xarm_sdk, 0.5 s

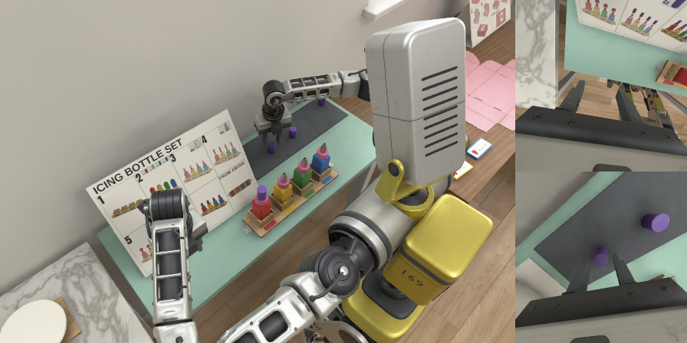R 511 -115 57, 0 0 -100, -41 -91 0, 41. L 320 370 193, 1 0 -100, -5 -100 0, 57. Base. Camera -37 497 947, 43 -43 -79, -70 -71 0
right.set_servo_cartesian([511.3, -114.6, 57.2, 179.8, -0.2, -23.9])
right.set_gripper_position(318)
left.set_servo_cartesian([320.3, 370.2, 193.2, -179.7, -0.5, -2.7])
left.set_gripper_position(443)
base.move(0.0, 0.0, 0.0)

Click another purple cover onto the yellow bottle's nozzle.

right.set_servo_cartesian([511.3, -113.7, 30.4, 179.8, -0.2, -23.9])
left.set_servo_cartesian([320.3, 370.2, 193.1, -179.8, -0.5, -2.7])
